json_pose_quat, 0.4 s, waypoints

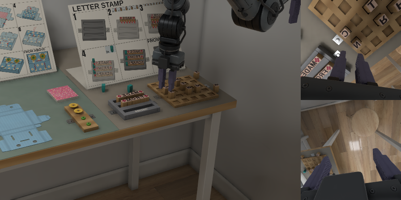R 617 -31 317, 0 0 -100, 0 -100 0, 94. L 295 221 65, 0 0 -100, 55 -83 0, 24. Base. Camera -544 -1035 794, 47 75 -46, 86 -50 5
{"right": {"position": [0.617, -0.031, 0.317], "rotation": [0.000, 1.000, 0.000, 0.000], "gripper": 0.094}, "left": {"position": [0.295, 0.221, 0.065], "rotation": [0.000, 0.957, 0.290, -0.001], "gripper": 0.024}, "base": [0.000, 0.000, 0.000]}

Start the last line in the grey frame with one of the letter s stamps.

{"left": {"position": [0.433, 0.209, 0.065], "rotation": [-0.001, 0.862, 0.507, -0.001]}}
